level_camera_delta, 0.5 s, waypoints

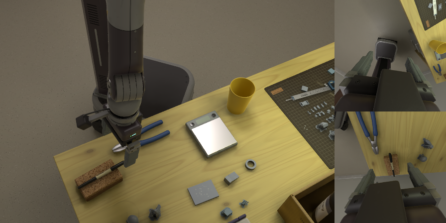R -82 808 445, -12 99 -7, 57 1 -82, 94. L 343 642 975, 0 100 0, -30 0 -95, 94. Camera 941, 4 83 56, 100 -5 0

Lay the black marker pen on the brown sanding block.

done
